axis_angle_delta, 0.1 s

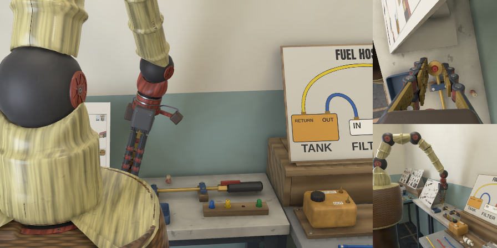R 597 -77 101, 3 26 -97, 99 -10 1, 27. Camera -774 -200 748, 93 -1 -36, -2 -100 -1

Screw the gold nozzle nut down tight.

position: -0.3 0.0 0.0; rotation: 0.00 0.02 -1.00 26.5; gripper: 0.0
